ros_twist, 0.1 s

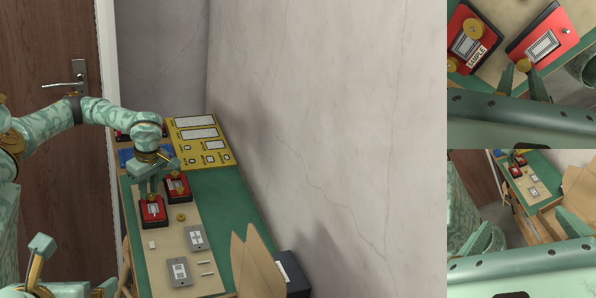R 367 -223 342, 19 78 -59, 98 -12 17, 110. L 437 340 53, 0 0 -100, -71 -71 0, 25. Base. Camera 530 -745 970, 8 81 -58, 100 -6 6

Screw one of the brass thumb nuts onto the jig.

right_twist: {linear: {x: 0.000, y: 0.000, z: 0.000}, angular: {x: 0.00, y: 0.00, z: 0.00}}
right_gripper: {position: 0.110}
left_twist: {linear: {x: 0.011, y: -0.027, z: -0.001}, angular: {x: -0.01, y: 0.00, z: 0.35}}
left_gripper: {position: 0.025}
cmd_vel: {linear: {x: 0.000, y: 0.000}, angular: {z: 0.00}}
